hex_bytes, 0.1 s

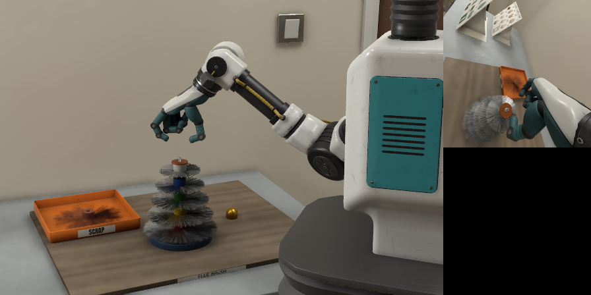R -95 462 1533, 0 100 0, -98 0 20, 29, tips 16 16 107, 16 78 107, 6 43 73, -10 39 63, -21 39 58. Base. Camera 1468, 0 29 96, 100 0 0

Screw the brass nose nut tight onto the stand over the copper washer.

8067F97FE800800800B16800800800800800800800800800800806812800800800800800800
